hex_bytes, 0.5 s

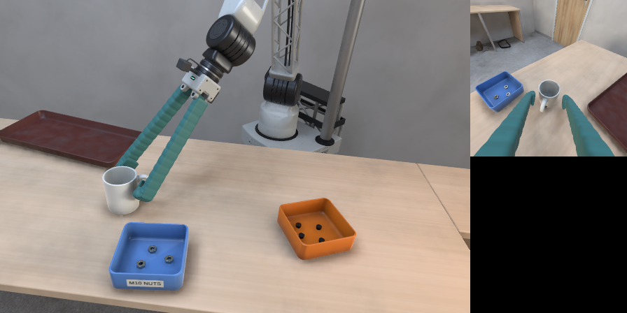R -214 530 699, -53 76 -36, -56 0 83, 100. Camera 602, 4 54 84, 100 -7 0

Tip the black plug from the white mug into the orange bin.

7FF802A4480080080078B
